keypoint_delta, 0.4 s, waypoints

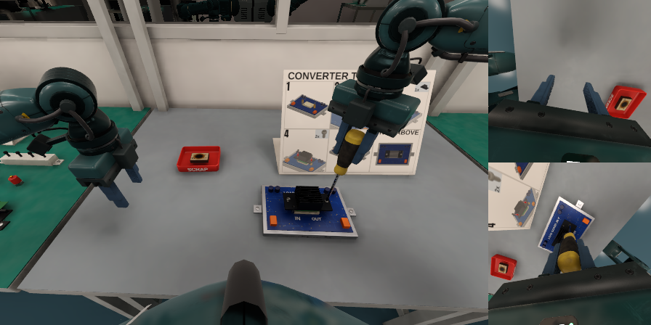R 203 246 295, 1 100 0, 65 -1 -76, 29. L -245 329 269, 0 100 0, 4 0 100, 56. Base. Head 0 43. Camera 1250, 0 68 73, 100 0 0

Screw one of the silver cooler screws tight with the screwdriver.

R502501500531500483464501518 L501500501498501499500500499 B500500500
